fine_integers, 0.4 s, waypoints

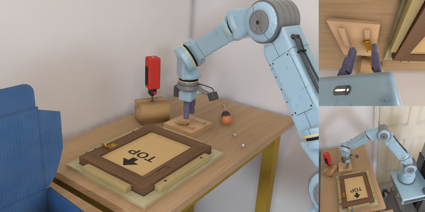R 581 -141 52, 0 -1 -100, -25 97 -1, 38. Camera -101 826 543, 59 -72 -37, -77 -64 2
58143,-14072,5171,-3890,31156,-159,3827

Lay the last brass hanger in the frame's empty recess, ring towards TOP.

58346,-14371,2443,-3771,31148,-80,3826
